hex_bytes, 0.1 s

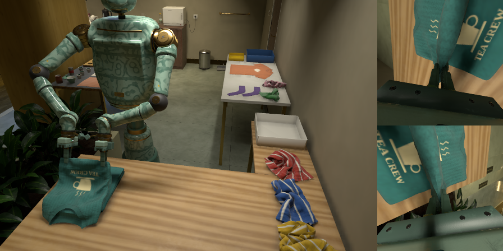R -621 829 1039, -6 88 -47, -12 -47 -87, 7. L -429 831 1015, -6 88 -46, 12 47 88, 7. Base. Camera 1801, 0 51 86, 100 0 0

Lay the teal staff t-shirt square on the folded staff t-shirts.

7F7709853800800800F598018FD857800800800F79800800800
